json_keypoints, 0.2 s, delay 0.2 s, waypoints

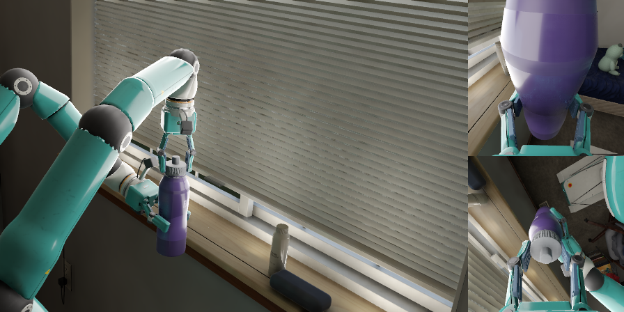R 520 -61 274, -1 1 -100, -91 42 1, 48. L 521 -72 136, 23 -92 -30, -97 -24 -1, 66. Camera -216 -1011 726, 66 68 -33, 74 -67 9
{"right": {"points": [520.8, -61.8, 393.6, 551.1, -75.2, 273.4, 489.0, -46.7, 273.9]}, "left": {"points": [493.1, 39.3, 172.4, 479.7, -82.1, 135.9, 562.9, -61.1, 136.3]}}

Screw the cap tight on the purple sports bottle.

{"right": {"points": [519.8, -61.9, 393.3, 559.9, -80.0, 273.6, 481.9, -42.6, 273.0]}, "left": {"points": [489.7, 38.4, 173.6, 484.9, -82.0, 137.0, 558.0, -60.8, 136.8]}}
